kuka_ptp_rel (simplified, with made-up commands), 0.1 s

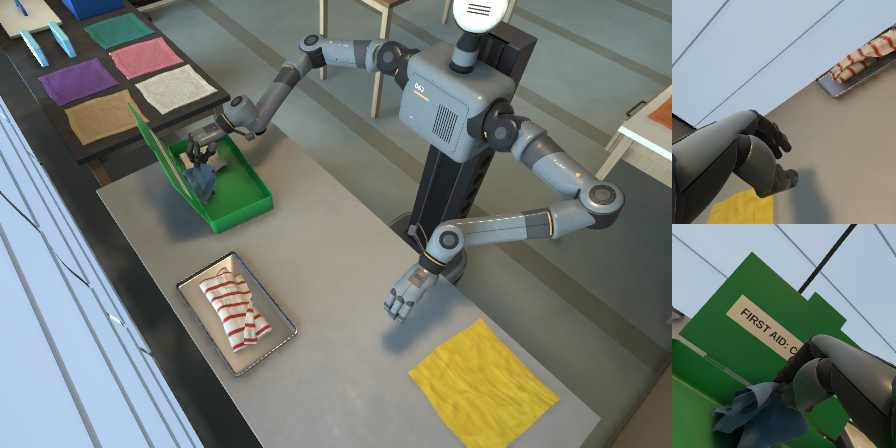R joints 36 76 -50 90 14 -27 76, 722 -419 143, 47 -6 -88, 87 -11 48, 0, tips 15 37 123, 24 49 125, 6 49 125, -13 47 121. L joints 27 93 -45 126 35 -50 76, 571 332 128, 16 2 -99, -98 -15 -16, 27, tips 17 -25 123, 25 -68 124, 6 -69 124, -14 -68 121. Torso joints 631. Base. Camera 1023 589 1106, -40 -45 -80, -77 64 3

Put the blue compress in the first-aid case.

R: PTP_REL {A1 -0.63, A2 0.07, A3 0.11, A4 0.24, A5 0.10, A6 0.18, A7 0.35}
L: GRIP(26.3)
